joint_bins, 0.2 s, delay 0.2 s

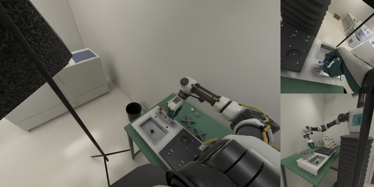R joints -3 66 94 103 -90 -82, 307 -440 967, -12 1 -99, 5 100 0, 9, tips 15 35 124, 25 59 125, 7 59 125, -10 43 56, -22 41 51. Torso joints 462. Base. Head -30 44. Camera 61 -48 1568, 62 -36 -70, -50 -87 0

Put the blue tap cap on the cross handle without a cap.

129 124 125 124 126 126 0 128 128 128 128 128 128 128 128 128 128 128 128 128 128 128 128 128 128 128 128 128
